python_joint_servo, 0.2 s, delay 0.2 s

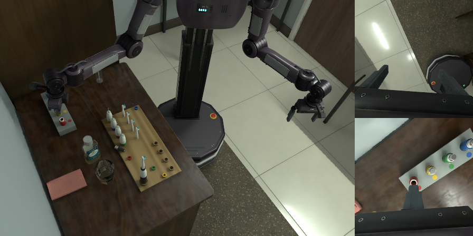R joints 11 19 45 74 18 -90 25, 358 -646 128, -1 -13 -99, -100 1 0, 0. L joints 0 0 37 96 1 -97 -38, 375 457 106, 0 0 -100, 0 -100 0, 110. Torso joints 842. Base. Camera 1217 -239 1256, -59 8 -80, 4 100 7
right.servo_j([0.188, 0.332, 0.794, 1.293, 0.317, -1.563, 0.429])
right.gripper.move(0.000)
left.servo_j([0.004, 0.005, 0.650, 1.684, 0.017, -1.690, -0.667])
left.gripper.move(0.110)
torso.move(0.842)
base.move(0.000, 0.000, 0.000)

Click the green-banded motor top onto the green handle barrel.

right.servo_j([0.162, 0.307, 0.772, 1.344, 0.333, -1.572, 0.443])
right.gripper.move(0.037)
left.servo_j([0.005, 0.005, 0.651, 1.683, 0.016, -1.690, -0.668])
